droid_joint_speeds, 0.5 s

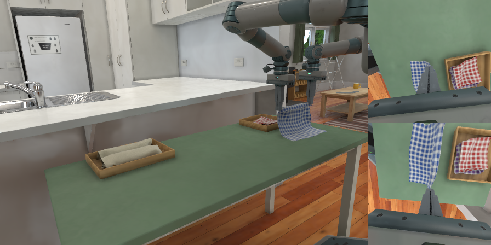R joints 72 54 -88 118 75 -84 -23, 513 -283 145, 0 0 -100, 100 -5 0, 2. L joints 94 8 -116 101 89 -65 -1, 524 -34 144, 0 1 -100, 100 -5 0, 2. Torso joints 739. Base. Camera -260 1013 413, 82 -51 -25, -54 -84 -5

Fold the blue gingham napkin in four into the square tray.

[-0.08, -0.01, -0.03, -0.01, 0.02, 0.02, 0.00, 0.98, -0.09, 0.01, -0.02, 0.00, 0.01, 0.03, -0.02, 0.98, 0.000, 0.000, 0.000, 0.000]
